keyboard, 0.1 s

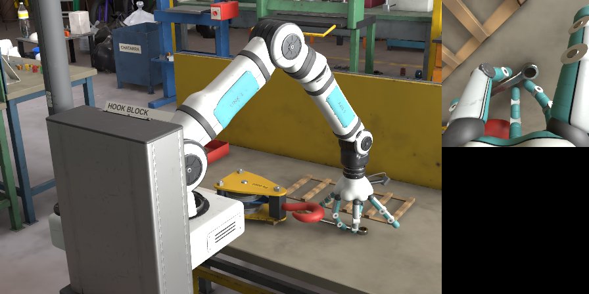R 334 814 1502, 0 100 0, -60 0 -80, 32, tips 0 -24 146, 113 -36 129, 15 19 146, -14 20 146, -113 -37 129. Base. Camera 833, -1 35 94, 100 4 0

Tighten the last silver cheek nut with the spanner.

> f1 s1 x1
